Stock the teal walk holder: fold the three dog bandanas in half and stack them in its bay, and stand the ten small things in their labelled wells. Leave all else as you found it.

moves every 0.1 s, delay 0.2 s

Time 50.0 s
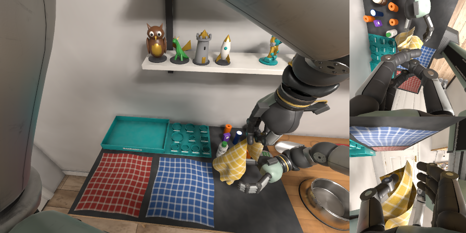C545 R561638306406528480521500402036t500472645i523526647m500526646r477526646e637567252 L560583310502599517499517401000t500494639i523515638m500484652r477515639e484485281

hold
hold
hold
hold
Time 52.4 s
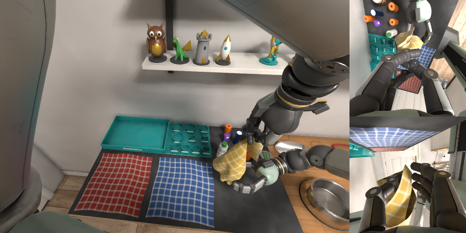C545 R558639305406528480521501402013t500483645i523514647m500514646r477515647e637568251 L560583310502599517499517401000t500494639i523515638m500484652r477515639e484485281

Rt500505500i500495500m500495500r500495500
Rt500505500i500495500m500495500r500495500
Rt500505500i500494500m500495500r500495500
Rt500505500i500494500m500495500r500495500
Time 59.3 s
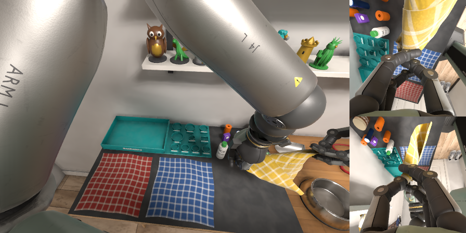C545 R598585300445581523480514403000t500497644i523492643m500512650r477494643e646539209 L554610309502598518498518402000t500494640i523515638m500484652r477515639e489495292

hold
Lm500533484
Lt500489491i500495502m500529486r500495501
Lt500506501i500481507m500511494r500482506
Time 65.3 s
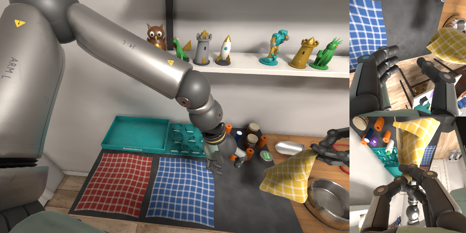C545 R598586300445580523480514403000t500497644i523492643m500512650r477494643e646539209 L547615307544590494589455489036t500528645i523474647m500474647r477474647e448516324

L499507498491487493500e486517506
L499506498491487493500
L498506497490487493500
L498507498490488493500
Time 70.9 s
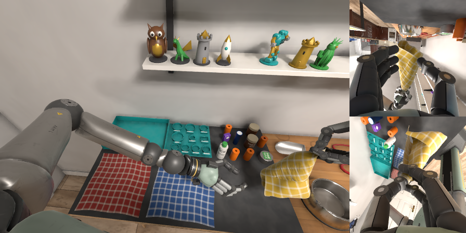C545 R598585301454587520531536412000t500497644i523492643m500512650r477494643e645534214 L557633304594531490510500599036t500528645i523474647m500474647r477474647e421580326

R498499500506489494500
R498498500506489495500
R498498500506489495500
R498499500506489495500
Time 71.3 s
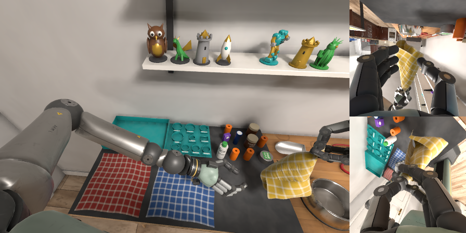C545 R597585301458589520548541422000t500497644i523492643m500512650r477494643e645532214 L558633304594531490510500599036t500528645i523474647m500474647r477474647e421580326

R497499500506489495500
R497498500506489494500
R498498500506489494500
R498499499506489495500
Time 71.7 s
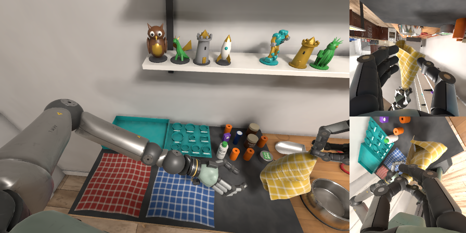C545 R597585302461590522563543436000t500498644i523492643m500512650r477494643e644531215 L557633304594531490510500599036t500528645i523474647m500474647r477474647e421580326

R498499499506489495500
R498499500506489495500
R498499500506489495500
R498499500506489495500
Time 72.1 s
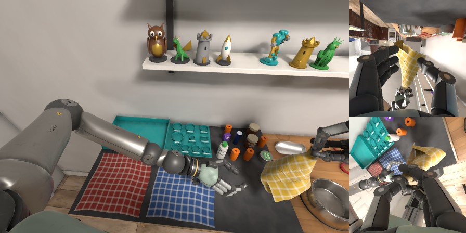C545 R597585302465591523575542450000t500498644i523492643m500512650r477494643e644531215 L558633304594531490510500599036t500528645i523474647m500474647r477474647e421580326

R498498500506489494500
R498498499506489494500
R498499499506488495500e499497498
R498499500506489495500
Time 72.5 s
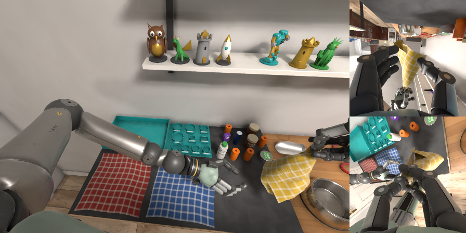C545 R597584303468591526587539469000t500498643i523492643m500512650r477494643e644530214 L557633304594531490510500599036t500528645i523474647m500474647r477474647e421580326

R498498500506489495500
R498499499506489495500
R498499499506489495500
R498499500506489494500
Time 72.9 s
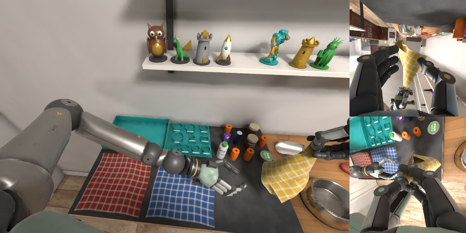C545 R596584303471591529593534489000t500498643i523492643m500512650r477494643e644530213 L558633304594531490510500599036t500528645i523474647m500474647r477474647e421580326

R499498500506490495500
R498498500505491496500
R498499499504493497500
R499500499502496498500
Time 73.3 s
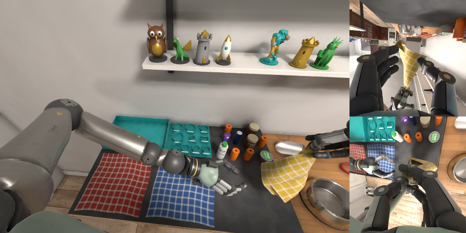C545 R596584303473591533596526507000t500498643i523492643m500512650r477494643e644530212 L558633304594531490510500599036t500528645i523474647m500474647r477474647e421580326

R499499499501498499500
hold
hold
hold
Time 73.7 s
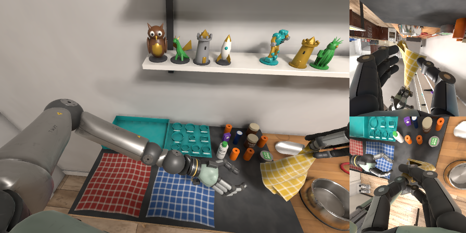C545 R596584303473590534596523515000t500498643i523492643m500512650r477494643e644531212 L557633304594531490510500599036t500528645i523474647m500474647r477474647e421580326

hold
hold
hold
hold
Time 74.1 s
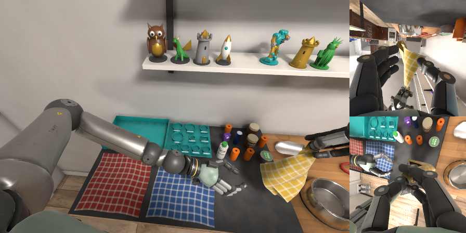C545 R596584303473590534596523515000t500498643i523492643m500512650r477494643e644531212 L557633304594531490510500599036t500528645i523474647m500474647r477474647e421580326

hold
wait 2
R498499498500499500500 L499498500500501500500t500498500i500502500m500502500r500502500
L499497502500503499500t500496499
R498498497500497499500 L499496503500505499500t500489497i500506499m500506499r500506499e502491503
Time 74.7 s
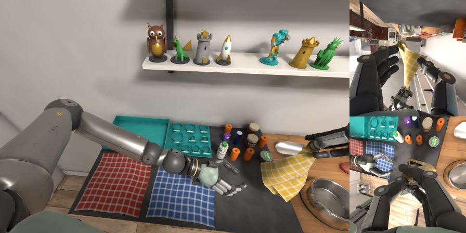C545 R596584303473590534596523515000t500498643i523492643m500512650r477494643e644531211 L557633304594531490511500599036t500528645i523474647m500474647r477474647e421580326

R498497495500496499500 L498495504500507500500t500499500i500501500m500501500r500501500
R497497494501496499500 L498494506500509500500
R497497493501495499500 L498494506499510499500m500499500
R497497493500494499500 L499493506500511499500t500502501
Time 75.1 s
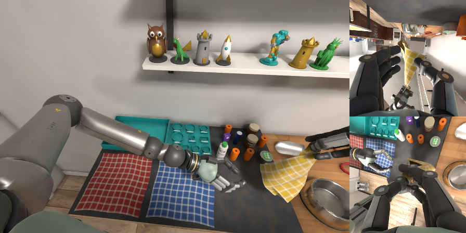C545 R596584302473590533596522520000t500498643i523492643m500512650r477494643e644531211 L557632306593531482519500598027t500522644i523478646m500477646r477478646e422577327

R497497494500494500500 L499493506500511499500
R497497494500495500500 L499493507500510499500
R497497494500495499500 L499494507500510499500
R497496493500494499500 L499493506500511499500
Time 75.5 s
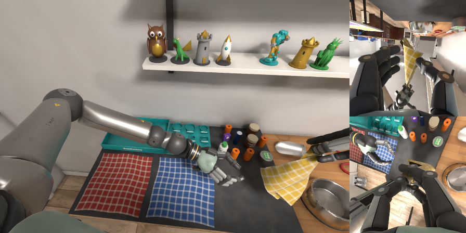C545 R595583299470590531594521528000t500499643i523492643m500512650r477494643e645532210 L557629309590529467535501594031t500525645i523477647m500477646r477477646e424573329

R497496493500494499500 L499493505499511499500
R497497494501495499500 L499493506499510499500
R497497494501495499500 L499493507500510499500
R497496493500495499500 L499493506500510499500
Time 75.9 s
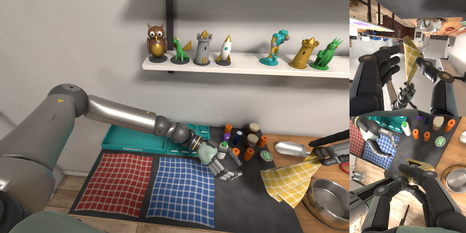C545 R594582297469591529592520535000t500499643i523492643m500512650r477494643e645532209 L557627311584528454548501588031t500525645i523477647m500477646r477477646e427570330

R497496494500495499500 L499494506500510500500
R497497494500494499500 L499494506500510500500
R497497494500494499500 L499494506500510499500
R497497494500495500500 L499494505500510499500
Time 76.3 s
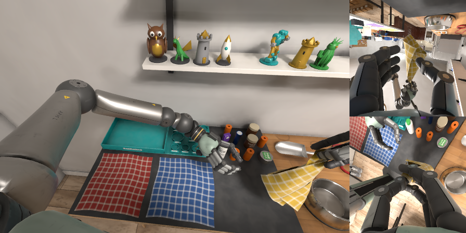C545 R593580295469591527589518543000t500499643i523492643m500512650r477494643e645532208 L557623314575527440562501579031t500525645i523476647m500477646r477477646e433567332

R497498495500496500500 L499494504500508499500
R498498496500497499500 L499496503500506499500
R498498497500498499500 L499497502500504500500
R497498498 L498498501500502500500
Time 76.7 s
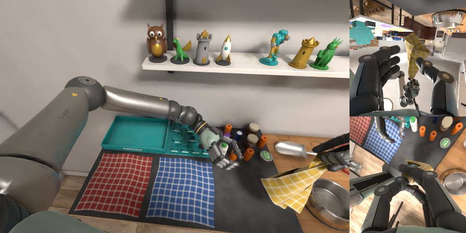C545 R592580292467591525585518549000t500499643i523492643m500512650r477494643e644532208 L556621316567526431572500570031t500525645i523476647m500477646r477477646e439565333

Re499496499
hold
R499499499
hold
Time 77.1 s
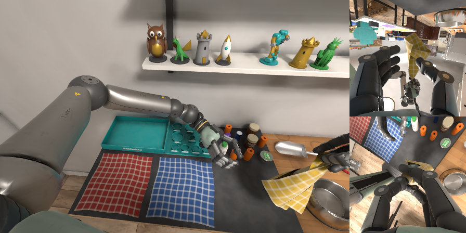C545 R592579292467591524585517550000t500499643i523492643m500512650r477494643e644531208 L556621317565526429574500567031t500525645i523476647m500477646r477477646e442565333

hold
L499499499
hold
hold
hold
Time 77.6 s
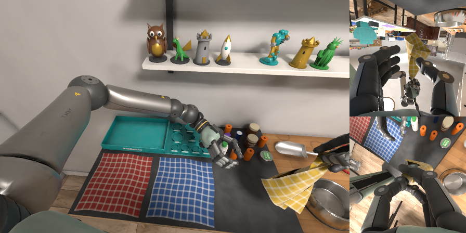C545 R592579292467591524585517550000t500499643i523492643m500512650r477494643e644530208 L556621317565526429574500568031t500525645i523476647m500477646r477477646e442565333

hold
L501500499500501500500
L504500498500502500500
L508501496499504499500
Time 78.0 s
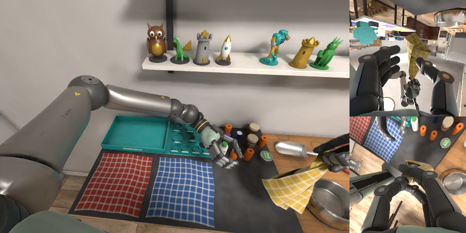C545 R592579292467591524585517550000t500499643i523492643m500512650r477494643e644530208 L556621317565526429574500567031t500525645i523476647m500477646r477477646e442565333

L510502496499505499500
L512502494499505499500
L513502493500506499500
L513502492500506499500
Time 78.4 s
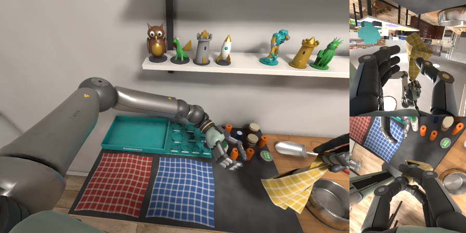C545 R592579292467591524585517550000t500499643i523492643m500512650r477494643e644530208 L560622316561524424578500563031t500525645i523476647m500477646r477477646e448566333

L513502492499506500500
L512502491499506500500
L511501491499507499500
L510501491499507499500
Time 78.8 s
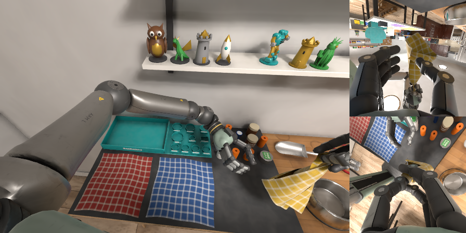C545 R592579292467591524585517550000t500499643i523492643m500512650r477494643e644530208 L567623312553523419584501555031t500525645i523476647m500477646r477477646e458568333

L510501490499506499500
L509501489499505499500
L507501489500504499500
L507501488
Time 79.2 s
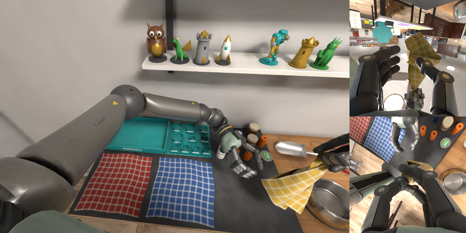C545 R592579292467591524585517550000t500499643i523492643m500512650r477494643e644530208 L571624308545521413589500547031t500525645i523476647m500477646r477477646e468571331

L506501487
L505501486
L505500486
L504499487
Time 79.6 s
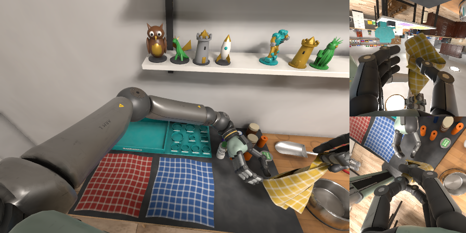C545 R592579292467591524585517550000t500499643i523492643m500512650r477494643e644530208 L575625304543521412590500544031t500525645i523476647m500477646r477477646e473572329

L503499487
L502500490
L500500493
L499499496
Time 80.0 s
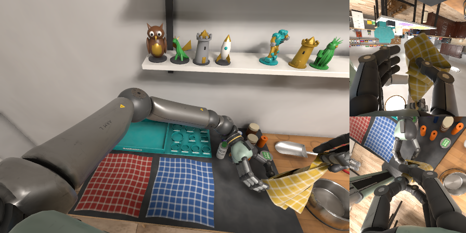C545 R592579292467591524585517550000t500499643i523492643m500512650r477494643e644530208 L577625298543521412590500544031t500525645i523476647m500477646r477477646e474572329

hold
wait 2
L498499501t500498500i500502500m500501500r500501500
L497498503t500495500i500505500m500504500r500505500
L496498505t500495500
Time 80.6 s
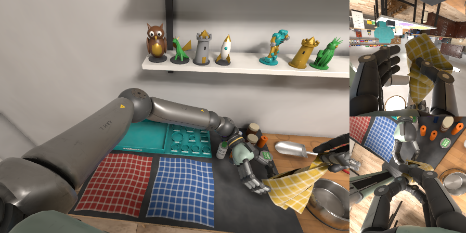C545 R592579292467591524585517550000t500499643i523492643m500512650r477494643e644530208 L578625297543521412590500544031t500525645i523476647m500477646r477477646e474572329

L496498504t500495500i500505500m500504500r500505500
L497498502t500495500i500505500m500504500r500505500
Lt500495500i500505500m500504500r500505500
Lt500495500i500505500m500504500r500505500
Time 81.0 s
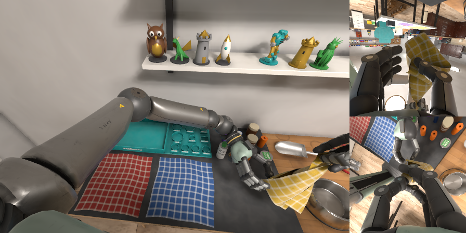C545 R592579292467591524585517550000t500499643i523492643m500512650r477494643e644530208 L577625299543521412590500544023t500521645i523481647m500480646r477481646e473572329

Lt500495500i500505500m500504500r500505500
Lt500495500i500505500m500504500r500505500
Lt500495500i500505500m500504500r500505500
Lt500495500i500505500m500504500r500505500
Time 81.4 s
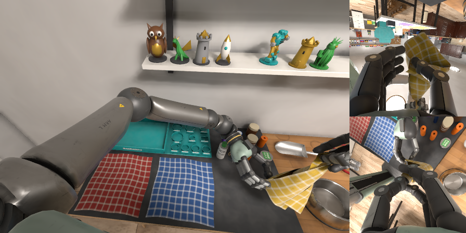C545 R592579292467591524585517550000t500499643i523492643m500512650r477494643e644530208 L577624299543521412590500544013t500515645i523487647m500485646r477487647e473572329

Lt500495500i500505500m500504500r500505500
Lt500495500i500505500m500504500r500505500
Lt500495500i500505500m500505500r500505500
Lt500495500i500506500m500505500r500505500
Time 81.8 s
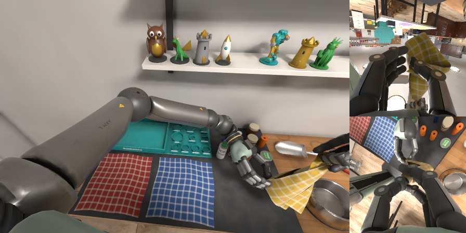C545 R592579292467591524585517550000t500499643i523492643m500512650r477494643e644530208 L577624299543521412590500544005t500511645i523492647m500488646r477491647e473572329

Lt500494500m500505500r500505500
Lm500507499
Lt500494497i500502499m500504498r500502499
Lt500487494i500506498m500509497r500505498
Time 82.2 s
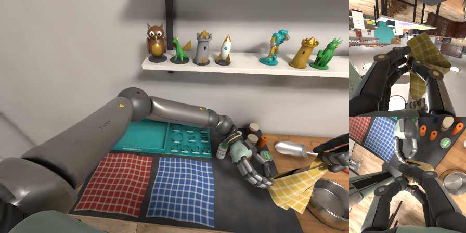C545 R592579292467591524585517550000t500499643i523492643m500512650r477494643e644530208 L577624299543521412590500544000t500508646i523498647m500491648r477498647e473572329

Lt500482490i500508496m500512495r500508496
Lt500481489i500508496m500514494r500508496
Lt500482490
Lr500503499
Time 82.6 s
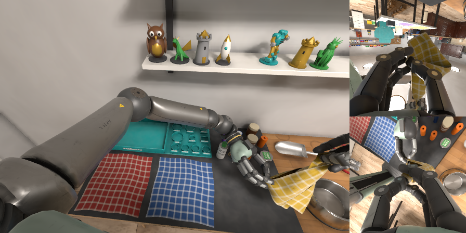C545 R592579292467591524585517550000t500499643i523492643m500512650r477494643e644530208 L577624299543521412590500544000t500506646i523503645m500489648r477502645e473572329

Lm500516494
hold
hold
hold
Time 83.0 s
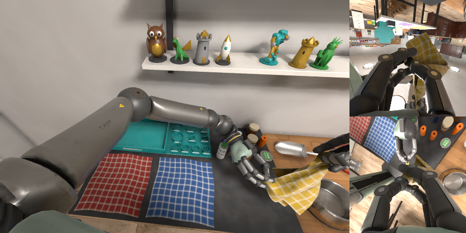C545 R592579292467591524585517550000t500499643i523492643m500512650r477494643e644530208 L577624299543521412590500544000t500504645i523508643m500488648r477507643e473572329

hold
hold
hold
hold
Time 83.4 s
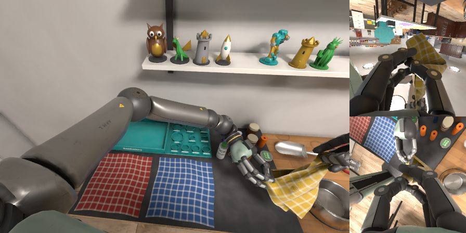C545 R592579292467591524585517550000t500499643i523492643m500512650r477494643e644530208 L577624299543521412590500544000t500504645i523508642m500488648r477507643e473572329

hold
hold
hold
hold
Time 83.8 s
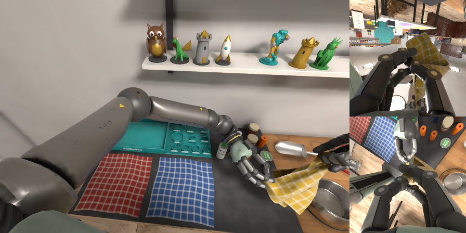C545 R592579292467591524585517550000t500499643i523492643m500512650r477494643e644530208 L577624299543521412590500544000t500504645i523508642m500488648r477507643e473572329

hold
hold
hold
hold
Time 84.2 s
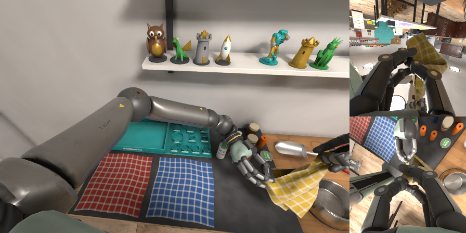C545 R592579292467591524585517550000t500499643i523492643m500512650r477494643e644530208 L577624299543521412590500544000t500504645i523508642m500488648r477507643e473572329

hold
hold
hold
hold
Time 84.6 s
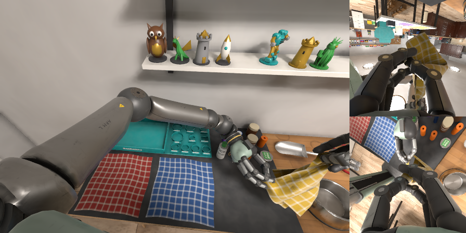C545 R592579292467591524585517550000t500499643i523492643m500512650r477494643e644530208 L577624299543521412590500544000t500504645i523508642m500488648r477507643e473572329

hold
hold
hold
R499499499500502501500 L497498499501499501500
R499500499499504501500 L495497500502498502500
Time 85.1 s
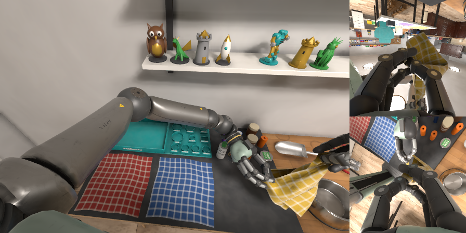C545 R592579292467591524585517550000t500499643i523492643m500512650r477494643e644530208 L577624299543521412590500544000t500504645i523508642m500488648r477507643e473572329

R499500499498506502500 L492496500503496503500
R500501500498509502500 L491495500504495503500
R501501500498511503500 L489493501505493504500
R501501500497513504500 L488493500505493505500
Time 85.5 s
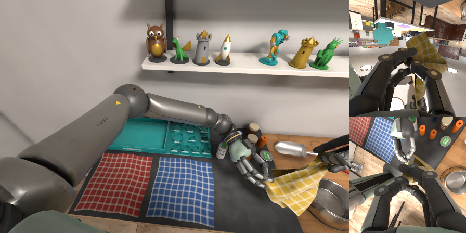C545 R592580292467591524587519546000t500499643i523492643m500512650r477494643e644531207 L576624299545523414589501546000t500504645i523508642m500488648r477507643e470569331

R501501500496513504500 L488492500506493505500e483477505
R501502500497513503500 L489492500506493505500
R501502500497513503500 L489492501506492505500
R501501499497513504500 L490492501505492505500
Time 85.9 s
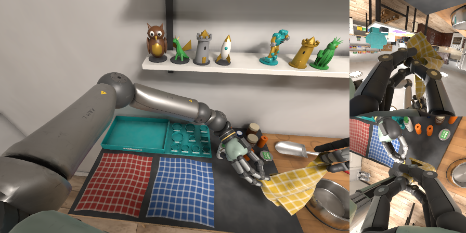C545 R594580293466590526593526527000t500499643i523492643m500512650r477494643e645533206 L571621299552534422583503556000t500504645i523508642m500488648r477508643e461561333

R501501500497513504500 L490492501505493505500
R501502500496513503500 L490492500506493505500
R501501500496513503500 L490492500506493505500
R501501500497514504500 L490491500506492505500
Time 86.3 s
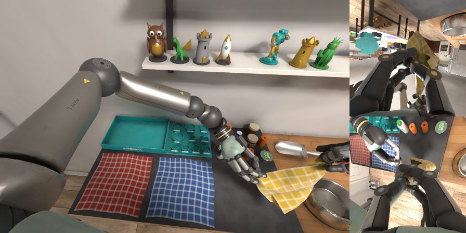C545 R595581293467590529594533507000t500499643i523492643m500512650r477494643e645535205 L567618300558545431575504566000t500503645i523508642m500488648r477508643e453552334

R501502500497513504500 L491491500506492505500
R501502499497513504500 L491492499506493505500
R501501500497513503500e500499498 L492492499505493505500
R501501500497513503500 L492491500505493505500
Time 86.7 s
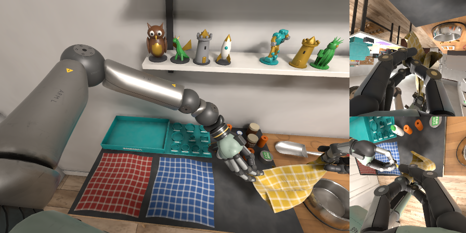C545 R596583293468589531591538486000t500499643i523492643m500512650r477494643e646537204 L564615301561555443566503575000t500503645i523508642m500488648r477508643e447544333

R501501500497513504500 L492491500506493505500
R500502500496513504500 L493491499506492505500
R500501500496513504500 L494491499506492506500
R501501500497513503500 L494492499506493506500
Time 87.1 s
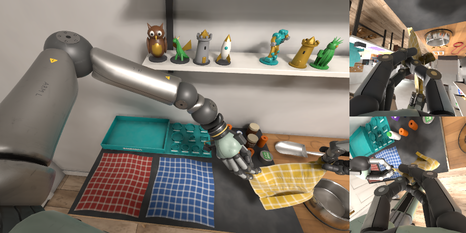C545 R597584294469589533586541469000t500499643i523492643m500512650r477494643e646538203 L561612301562563453559502581000t500503645i523508642m500488649r477508643e444536331

R501502500497513503500 L494492499506493505500
R501501500497513504500 L494491499506493505500
R500501500497513504500t500511494 L494490499506493505500
R500501500497513503500 L494491498506493505500
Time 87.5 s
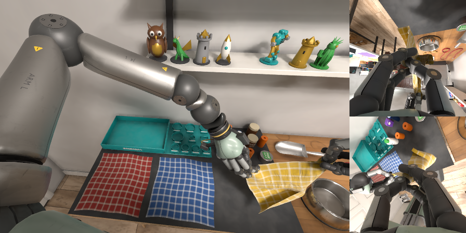C545 R598585294470589534575544450000t500499643i523492643m500512650r477494643e646538203 L559609301561572467549499587000t500503645i523508642m500487649r477508643e443529329

R500501500497513503500 L494491499506492505500
R500501500497513504500 L495491499505492505500
R500502500496513504500 L495491499506493505500
R501502500496513504500 L495491499506493505500e512478488
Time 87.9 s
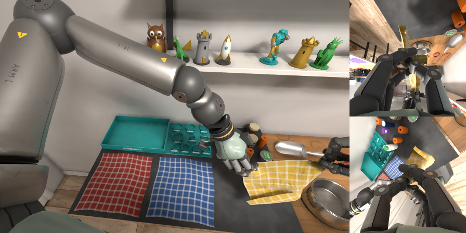C545 R599586295472589536558545433000t500499643i523492643m500512650r477494643e646539203 L557605302558579482538493592000t500502644i523508642m500487649r477508643e445520326

R501501500497513504500 L495490499506492505500t500487493
R500501500497513503500 L495491499506492505500
R500501500497513503500 L496491498506493506500
R500501500497513504500e499497500 L496490499505493506500
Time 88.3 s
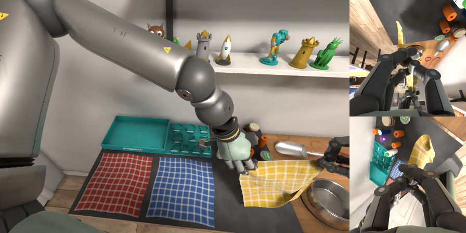C545 R600587295473589536540544420000t500499643i523492643m500512650r477494643e646540203 L555601302553585496527488595000t500500643i523508642m500486649r477508643e449511321

R501501500497513504500 L496490499505492505500
R500501500497513503500 L496490499506493505500
R500501500496513504500 L496490499506493505500
R500501501496513504500 L496490499506492505500
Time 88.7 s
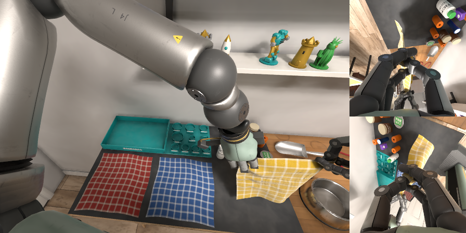C545 R601588296476590537521542412000t500499643i523492643m500512650r477494643e646539203 L554597302546589508517482597000t500500643i523508642m500486650r477508643e455503315

R500501501497513504500 L497490498506492505500
R500501500497513503500 L497490499506493505500
R500501499497512503500 L498491499505494505500
R500501500497510503500 L498492499505494504500
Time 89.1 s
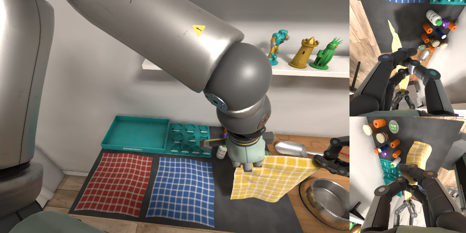C545 R601589296477590537500538407000t500500643i523492643m500512650r477494643e646539204 L552593302537590521508474596000t500500643i523508642m500486650r477508643e462495307

R499500501498507502500 L498494499504495503500
R499499500499505501500 L498496499502497502500
hold
R498499499500501500500
